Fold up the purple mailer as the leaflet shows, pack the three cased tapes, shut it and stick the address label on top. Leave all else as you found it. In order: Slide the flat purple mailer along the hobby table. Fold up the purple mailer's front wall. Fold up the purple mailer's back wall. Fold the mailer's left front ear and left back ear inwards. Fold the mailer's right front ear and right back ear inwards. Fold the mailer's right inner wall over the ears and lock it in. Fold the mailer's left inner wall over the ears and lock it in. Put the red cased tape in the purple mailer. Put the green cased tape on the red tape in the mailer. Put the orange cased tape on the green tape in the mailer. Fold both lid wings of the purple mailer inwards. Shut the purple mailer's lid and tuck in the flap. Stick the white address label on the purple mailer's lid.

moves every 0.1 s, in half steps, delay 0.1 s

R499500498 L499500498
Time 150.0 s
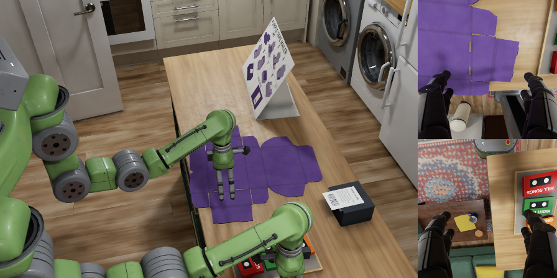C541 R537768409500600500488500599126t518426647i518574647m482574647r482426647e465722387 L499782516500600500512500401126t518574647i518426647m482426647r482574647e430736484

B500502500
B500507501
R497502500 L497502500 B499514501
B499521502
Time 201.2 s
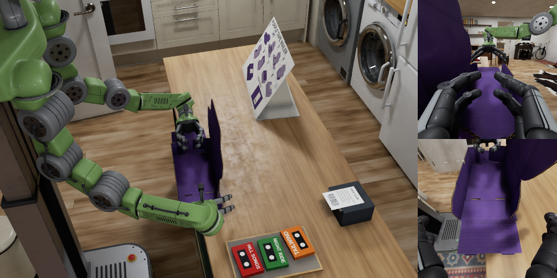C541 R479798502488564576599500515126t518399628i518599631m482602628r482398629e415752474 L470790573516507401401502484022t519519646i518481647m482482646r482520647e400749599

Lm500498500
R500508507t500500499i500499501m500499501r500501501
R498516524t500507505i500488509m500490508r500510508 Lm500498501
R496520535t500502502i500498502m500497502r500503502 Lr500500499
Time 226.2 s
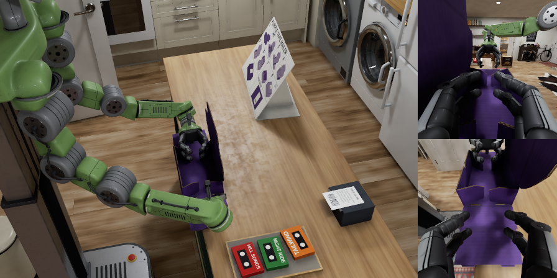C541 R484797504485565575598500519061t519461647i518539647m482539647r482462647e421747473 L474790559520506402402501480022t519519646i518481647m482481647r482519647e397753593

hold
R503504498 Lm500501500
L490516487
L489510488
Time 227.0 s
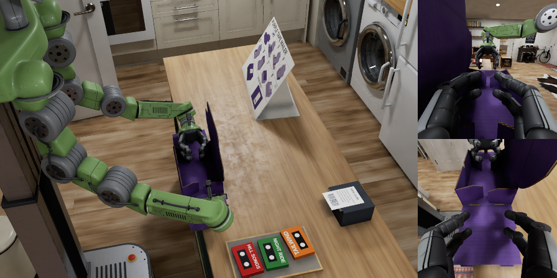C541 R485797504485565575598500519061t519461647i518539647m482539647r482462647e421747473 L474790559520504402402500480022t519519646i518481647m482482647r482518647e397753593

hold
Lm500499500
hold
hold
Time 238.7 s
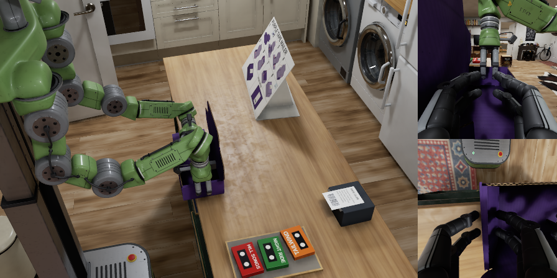C541 R480800525498599515482485597029t519478647i518523647m482523646r482478646e409755491 L475791559519506402402502481022t519519646i518481647m482482646r482519647e398753593

Rt500499500 Lr500501500
Rt500501500 Lm500497500
R502506496504500502500t500501500i500498500m500498500r500500501 L489518496
R504510495507500502500i500499500 L491514494
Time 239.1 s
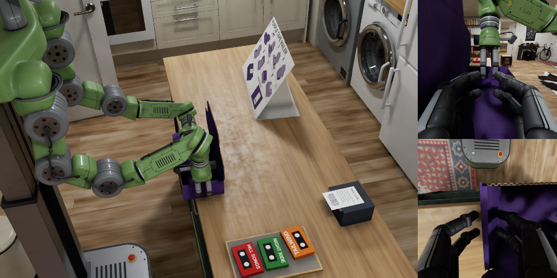C541 R480800525498599515482485597031t519477647i518524647m482525647r482478646e409755491 L475791559519506402402502481022t519519646i518481647m482482646r482519647e398753593

R505514494510500503500t500502499i500496499m500495498r500503499 L492510496
R504514495510500503500t500507498i500488497m500487496r500511497 L494506495r500501500
R504514495510500503500t500513496i500480493m500479493r500519493 L495504494m500498501
R504512495511500502500t500519492i500472487m500471487r500526488 L496500495
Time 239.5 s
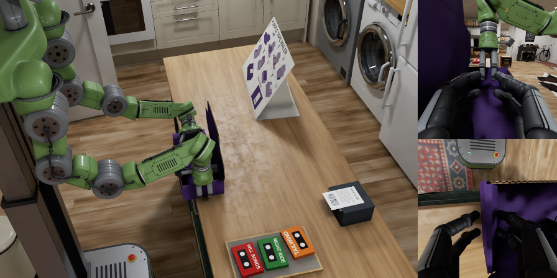C541 R480802525495597522482477596020t519483645i518519646m482519645r482483645e410756490 L474790559519505402402501481022t519519646i518481647m482480646r482519647e398753593

R504508492512500503500t500515493i500476489m500475488r500523489
R502506493512500503500t500504498i500493497m500492496r500509496
R500506493511500502500t500510495i500484492m500483491r500517491 Lm500501500
R500506493513500500500t500512494i500481490m500479489r500520490 Lr500499500
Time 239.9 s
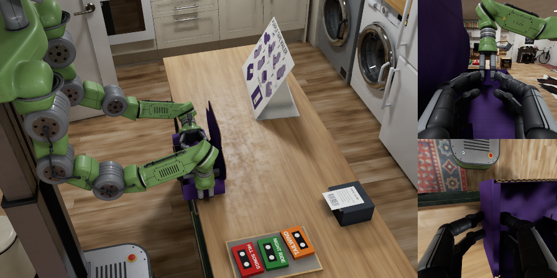C541 R481803524493595530483470594005t519489643i518511643m482511643r482490642e411756489 L475789559519503402402500481022t519519646i518481647m482479647r482520647e398753593

R500508493512500503500t500517491i500473484m500471483r500527484
R500508493511500502500t500518490i500471482m500469481r500528483 Lm500501499
R500508493507498502500i500470482m500468480r500528483 Lm500502499
R501508494501500502500i500469481m500468479
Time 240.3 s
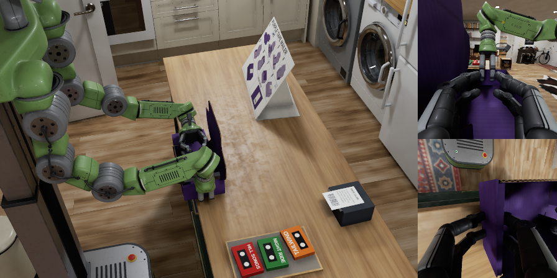C541 R481804524493592538483461591004t519491642i518511643m482512643r482491642e411757487 L474789559519502402402500481022t519519646i518481647m482480647r482519647e398753593

R499508496498500501500t500516491
R499510496497500500500m500467479
R499510496494500499500
R499510496494500499500
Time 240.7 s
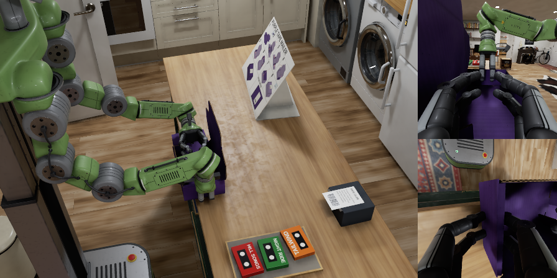C541 R481804524493593536483464592004t519492642i518511643m482512643r482491641e411756488 L474789559519502402402500481022t519519646i518481647m482481646r482519647e398753593

R499512496493500500500 L498504494
R498512497492500499500
R498512497489500498500 Lm500500501
R498514497489500498500
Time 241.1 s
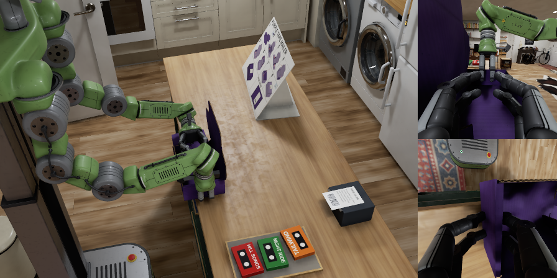C541 R481804524494595531482469593003t519492642i518511643m482511643r482491641e411756488 L474789559519502402402500481022t519519646i518481647m482481646r482519647e398753593

R498516497489500498500
R498516497489500498500
R499516496490500500500
Lm500501499
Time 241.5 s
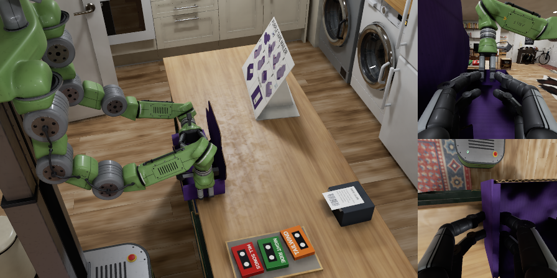C541 R481804524496598522481478596003t519491642i518510642m482511642r482491641e411756490 L474789559519502402402500481022t519519646i518481647m482481647r482519647e398753593

hold
hold
R499518496496500501500t500514493i500474485m500472483r500524487
R498520497490500500500t500508496i500481491m500479489r500516493
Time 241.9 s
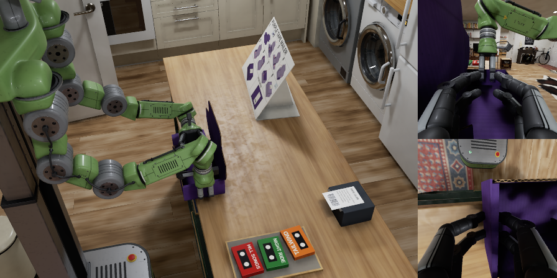C541 R481804524496598520481479596003t519491642i518510642m482511642r482492641e411756490 L474789559519502402402500481022t519519646i518481647m482481646r482519647e398753593

R498520497489502498500t500506497i500486494m500485493r500513494
R498522497489502498500t500504499i500490497m500489496r500509497
R498524497489500498500t500502500i500493498m500491498r500507498
R498522497490500500500t500501500i500494498m500493498r500505499
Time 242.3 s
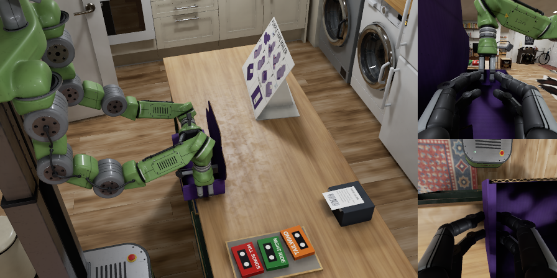C541 R481804524498599513481487597004t519490642i518511642m482511642r482491642e410756492 L474789559519502402402500481022t519519646i518481647m482481646r482519647e398753593

R498520497493500500500t499500500i500495498m500494498r500503499
Ri500496499m500495498r500502500
Rt500499500i500497499m500496498 L496504495m500499500
Ri500498500m500497499r500502500
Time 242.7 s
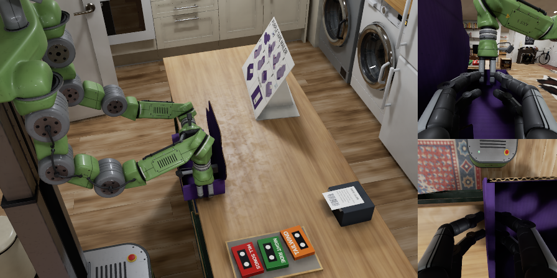C541 R481806524499600509481491598006t518489643i518511642m482511643r482490642e410756492 L474789559519502402402500481022t519519646i518481647m482481646r482519647e398753593

R498508494501500502500t501503499i500494498m500493497r500506497
R498504494511498504500t500513494i500481490m500480490r500519489 Lm500500501
R500500493519498506500t500517491i500474485m500473485r500526485 L496502495498500504500
R501494494525500506500t500511494i500481490m500481490r500519490 L496500495498500507500
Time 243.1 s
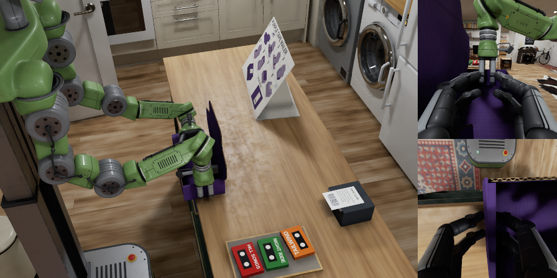C541 R481806524496599514481486597004t518490642i518510643m482510642r482490642e410756491 L474789559519502402402500481022t519519646i518481647m482481647r482519647e398753593

R502490496526498505500t500506497i500489495m500488495r500511495 L496500495
R502492496528498504500t500502499i500496498m500496498r500504498 L496502495
R499494496529498506500t500499500i500500499m500500499r500499500 Lm500500499
R499498496530500507500t500498500i500501499m500501499r500499500
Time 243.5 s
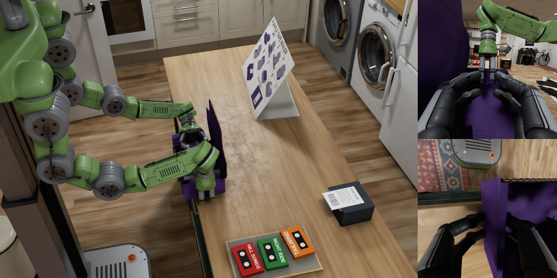C541 R481804524493595530481469593005t518490642i518511644m482511643r482490642e411756488 L475789559519502402402497480022t519519646i518481647m482481647r482519647e398753593

R502502493533500508500t500499500i500499499m500499499 Lm500500499
R501506492532500506500t500499500i500499499m500499499r500499500
R501506492526500505500t500499500i500500499m500500499r500499500
Rt500498500i500500499m500500499
